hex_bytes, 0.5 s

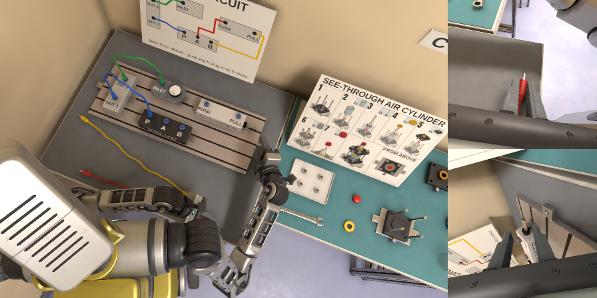R 198 1108 371, -10 45 89, -17 87 -46, 33. L 32 1154 116, 67 70 -25, -39 4 -92, 12. Base. Camera 1182, 6 95 30, 100 -6 0

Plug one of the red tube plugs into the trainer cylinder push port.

800800800800800800B389F162D4659A55B6D5AFFF800800800
